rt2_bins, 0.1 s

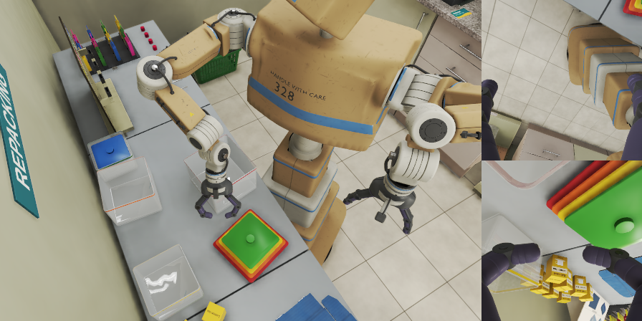R 440 -91 948, 38 22 -90, -52 86 -1, 38, tips 0 -28 130, 0 27 131. L 300 299 1151, 0 0 -100, 0 -100 0, 126, tips 0 75 146, 0 -74 147. Base. Camera 756 227 1925, -45 -32 -83, -53 85 -4

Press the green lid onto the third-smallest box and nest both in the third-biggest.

0 126 146 125 128 126 140 179 128 128 128 128 128 128 128 128 128 128 128 128 0 128 128 128 128 128 128 128 128 128
